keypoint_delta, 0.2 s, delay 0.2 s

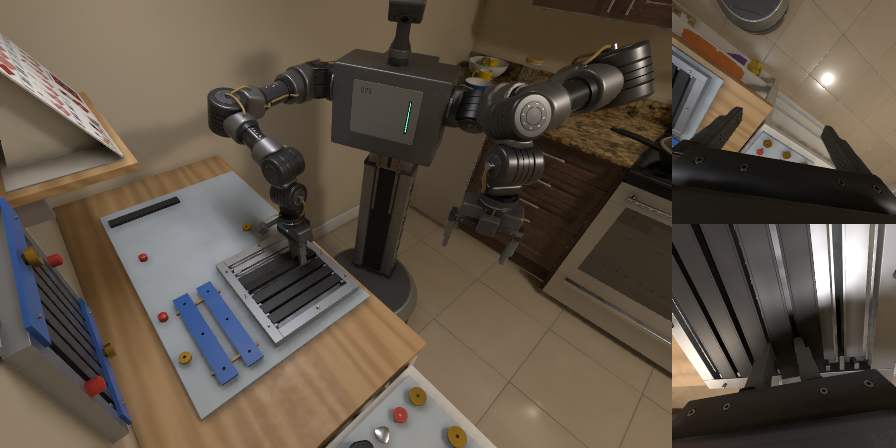R -78 718 664, 10 99 -12, -64 16 75, 29. L 320 502 502, 0 100 0, 91 0 -41, 110. Base. Camera 1621, 3 66 75, 100 -4 0

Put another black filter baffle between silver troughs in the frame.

R515503484471510534482495522 L500500500 B500500500
